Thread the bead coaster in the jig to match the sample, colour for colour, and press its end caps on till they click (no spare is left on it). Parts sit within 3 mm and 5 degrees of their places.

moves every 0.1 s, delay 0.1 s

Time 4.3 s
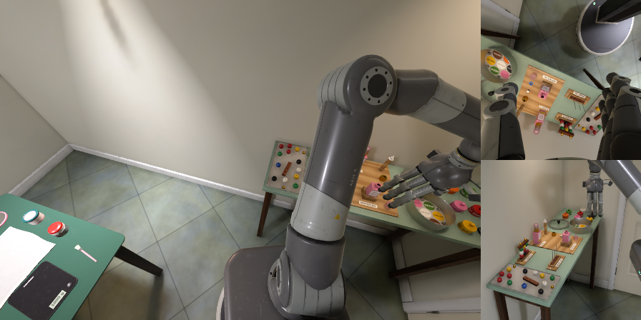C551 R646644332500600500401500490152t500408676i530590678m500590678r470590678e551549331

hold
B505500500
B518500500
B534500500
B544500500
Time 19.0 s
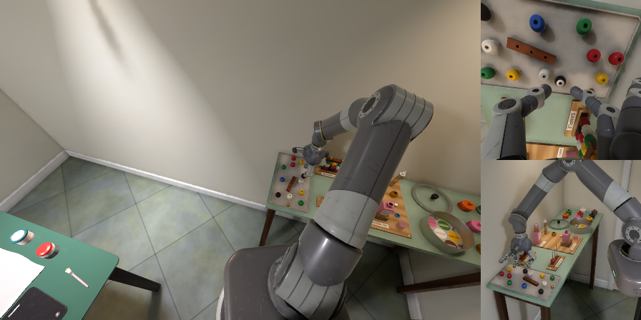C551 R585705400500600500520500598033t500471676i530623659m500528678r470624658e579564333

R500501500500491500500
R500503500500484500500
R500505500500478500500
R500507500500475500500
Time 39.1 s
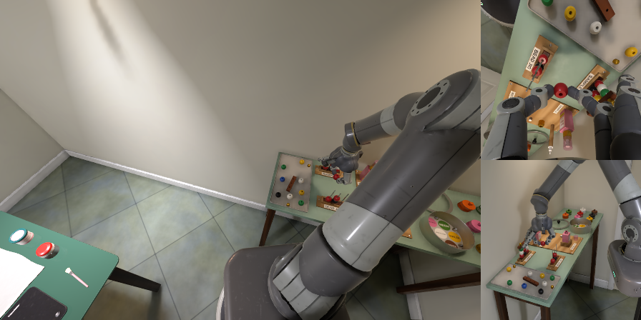C551 R612684374514599502485500599021t500476676i530608670m500521678r470595676e581544308

R522500465500525500500
R518503472500523500500
R511504482499518500500
R505505491499512500500
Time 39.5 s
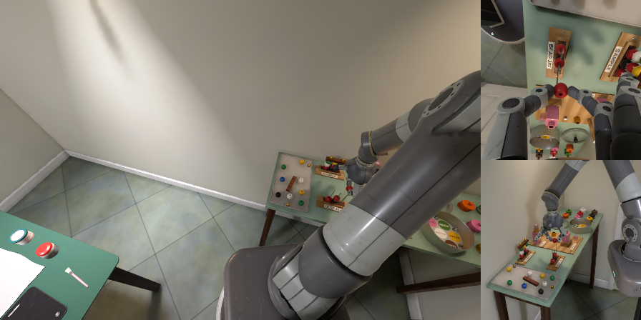C551 R621684360514599498521499598021t500476676i530608670m500521678r470595676e581542304

R502504498
hold
hold
R499499500500500500500
R499500500
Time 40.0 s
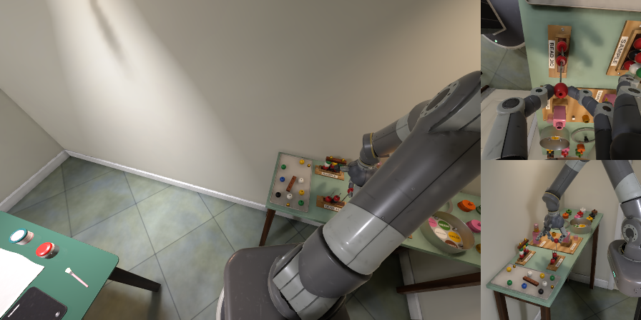C551 R622685359513599496528500596021t500476676i530608670m500521678r470595676e581543304

R499502499
R499505499
R499507500
R500507501
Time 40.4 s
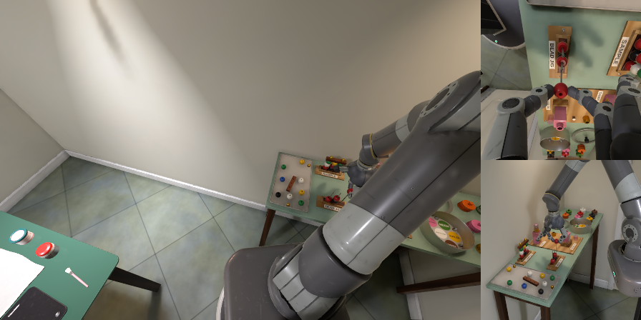C551 R621686359513599496529500596021t500476676i530608670m500521678r470595676e581543305

R500508500
R500509499
R500514500
R500519501
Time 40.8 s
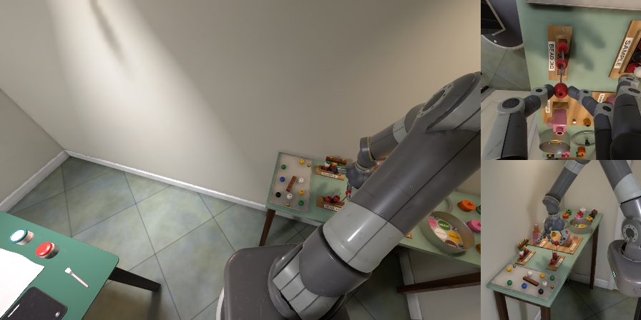C551 R621690359513599496529500596021t500476676i530608670m500521678r470595676e583545307

R500525500
R500528500
R499529500
R500528500e509517514
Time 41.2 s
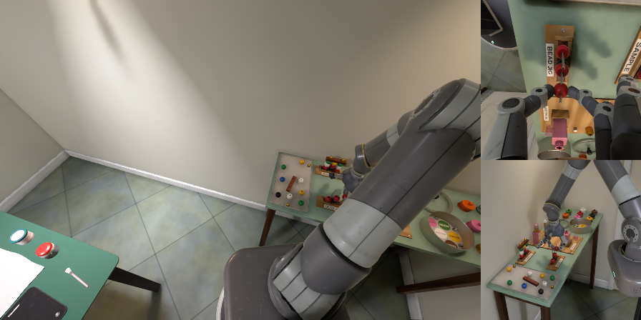C551 R621700359513599496529500596021t500476676i530608670m500521678r470595676e586550312

R500522500e508514510
R500515499t500507498m500489497
R500508500t500502499m500496499
R499504500t500499500m500501500
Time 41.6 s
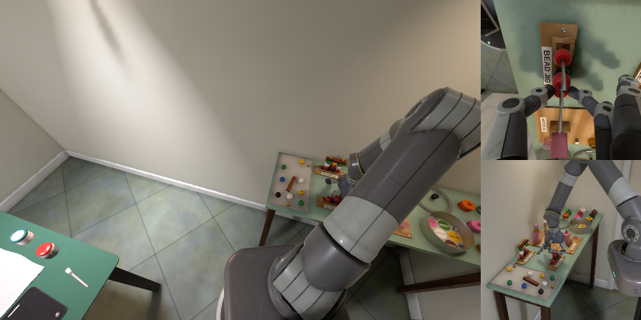C551 R621710359513599496529500596021t500476676i530608670m500521678r470595676e589557317

Rt500498500m500502500
Rt500497500m500503500
R500500500t500496500m500503500
hold
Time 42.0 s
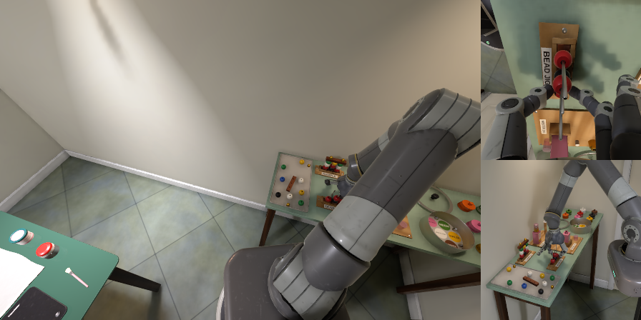C551 R621711359513599496529500596026t500474676i530608670m500524678r470595676e589557318

Ri500508494m500502500r500514493
R500498500i500511492r500520489
R500492500t500499500i500509493m500501500r500522486
R500484500i500505496r500516489
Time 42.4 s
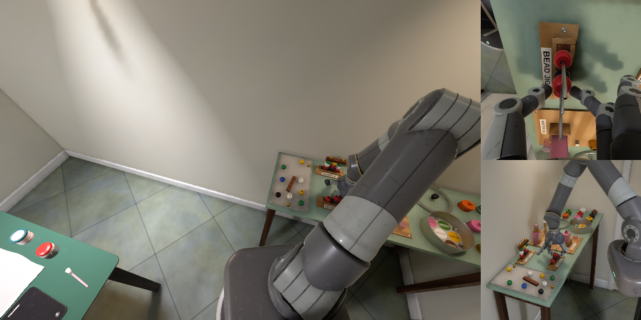C551 R621711359513599496529500596031t500471676i530610669m500526678r470601673e589557318

R500469500i500505496r500511491
R498456500i500506495r500507494
R487452504500499501500i500505496
R475458510500498503500i500505496r500505496
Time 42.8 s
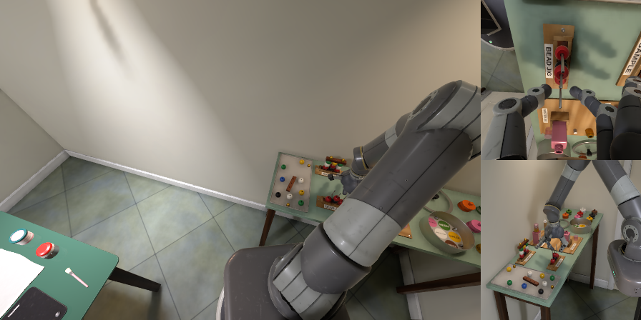C551 R621698359514599496528500596033t500471676i530617664m500527678r470621661e585549311

R462473520500498504500i500505496
R453490528501498505500i500505496
R451503534501498505500i500504496r500501499e494505515
R453511536501498504500e497511522
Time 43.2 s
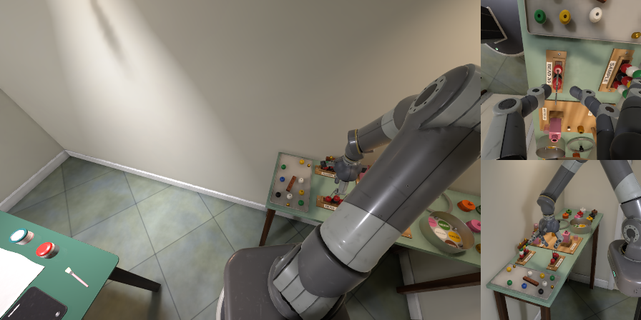C551 R606686367509600498526500597033t500471676i530622659m500527678r470625657e577542308

R456517536501497504500i500503497e498516527
R460523537501497504500i500505496e500521530
R470529535501498503500
R480531531501499503500i500503497
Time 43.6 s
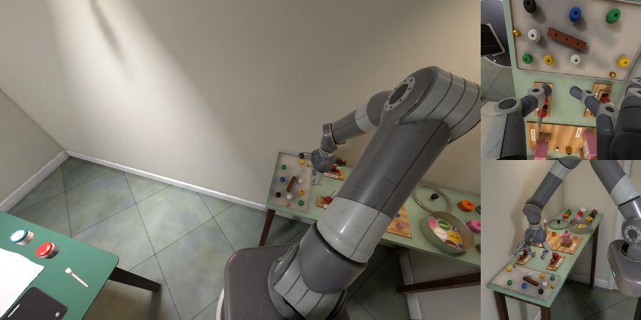C551 R586693382503600499522500598033t500471676i530622659m500527678r470625657e576549319

R491526521501499502500
R498518510
R501508503
hold
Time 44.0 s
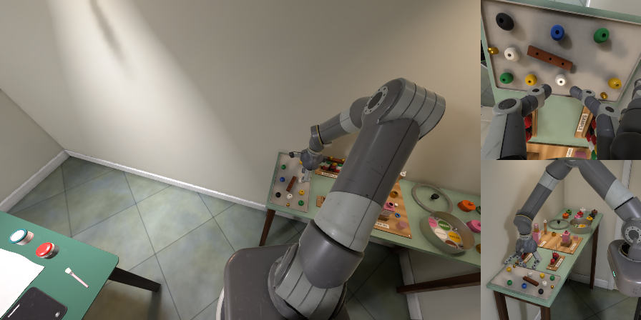C551 R580705392500600499520501598033t500471676i530625656m500527678r470625657e577559329

hold
R500500500
R500501500
R500508499
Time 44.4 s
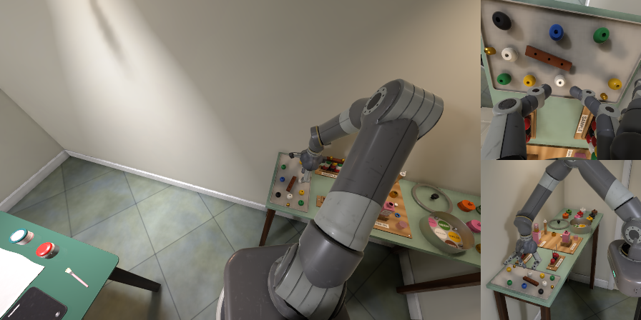C551 R580705392500600500520500598033t500471676i530625656m500527678r470625657e577559330

R500516499
R500519500
R500518500
R500514499
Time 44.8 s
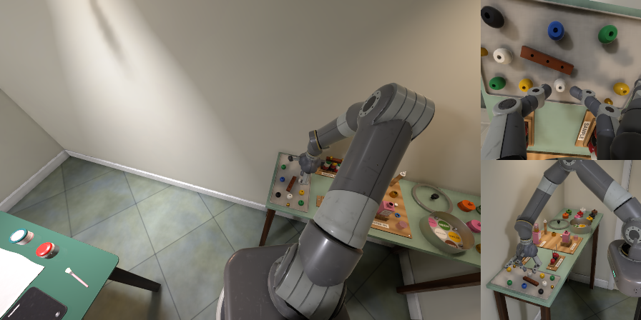C551 R580712392500600500520500598033t500471676i530625656m500527678r470625657e578563332

R500510499t500504500m500495500
R500507500t500505500m500494500
R499505500
Rt500505500m500495500
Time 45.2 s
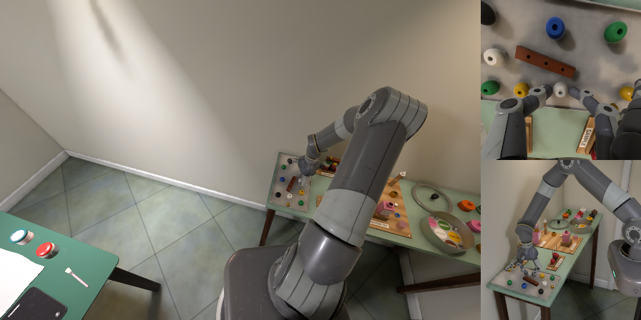C551 R580716392500600500520500598025t500474676i530625656m500523678r470625657e578566335

Rt500501500i500499501m500496499
Rt500505498i500495504m500491496r500497503
Rt500508497i500493506m500486494r500493506
R500499500t500509497i500493506m500486495r500493506
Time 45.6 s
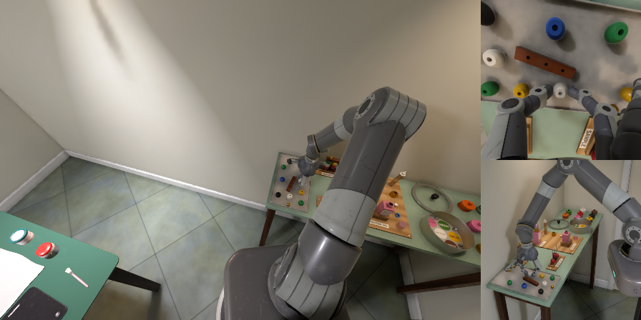C551 R580716392500600500520500598022t500475676i530622659m500521678r470623658e578566335

R500493499t500510497i500492506m500486495r500492506
R501484497i500492506r500492506
R504472488500501500500i500492506r500492506
R509462479500502500500i500492505r500492505
